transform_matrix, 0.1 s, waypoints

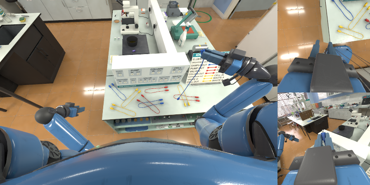R 436 -317 1371, 66 75 -8, 75 -66 0, 14. L 377 359 1027, 47 -14 -87, -29 -96 0, 30. Base. Camera 97 -5 1670, 50 -4 -87, -8 -100 0
right matrix: 0.054 0.752 0.657 0.436 0.065 -0.660 0.749 -0.317 0.996 0.003 -0.084 1.371; gripper: 0.014
left matrix: 0.830 -0.294 0.475 0.377 -0.256 -0.956 -0.144 0.359 0.496 -0.001 -0.868 1.027; gripper: 0.030
base: 0.000 0.000 0.000

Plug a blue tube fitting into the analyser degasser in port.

right matrix: 0.054 0.752 0.657 0.436 0.065 -0.660 0.749 -0.317 0.996 0.003 -0.085 1.370; gripper: 0.000
left matrix: 0.829 -0.299 0.472 0.377 -0.261 -0.954 -0.145 0.358 0.494 -0.003 -0.870 1.027
